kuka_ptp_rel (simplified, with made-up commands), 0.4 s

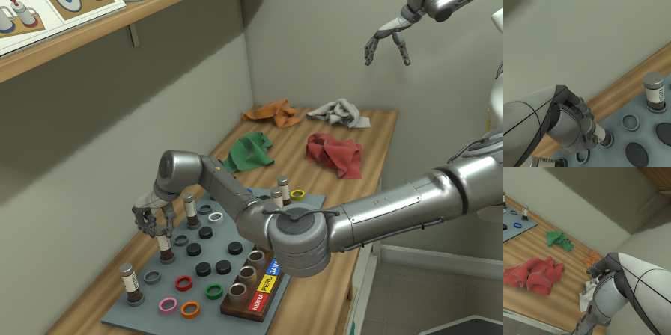R joints 22 138 -15 137 104 -38 47, 471 -399 1102, 0 0 -100, 100 0 0, 104, tips 9 -10 133, 25 112 135, 7 113 135, -11 113 131. L joints 63 58 -54 78 57 -65 43, 813 402 906, 0 0 -100, -99 -14 0, 26, tips 15 -29 134, 26 -71 136, 7 -71 136, -11 -43 71. Torso joints 619. Base. Camera 64 1085 1602, 48 -73 -49, -86 -49 -12

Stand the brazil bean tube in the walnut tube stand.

R: PTP_REL {A1 0.09, A2 0.02, A3 -0.08, A4 0.02, A5 0.03, A6 0.01, A7 -0.03}
L: PTP_REL {A1 0.10, A2 0.08, A3 0.07, A4 0.19, A5 0.04, A6 -0.21, A7 0.07}
L: GRIP(6.7)
L: SET_thumb({thumb_x 2.2, thumb_y -29.3, thumb_z -10.4})
L: SET_index({index_x -1.9, index_y 14.7, index_z -5.1})
L: SET_middle({middle_x -0.9, middle_y 13.3, middle_z -6.4})
L: SET_ring({ring_x 0.0, ring_y -0.1, ring_z -4.8})
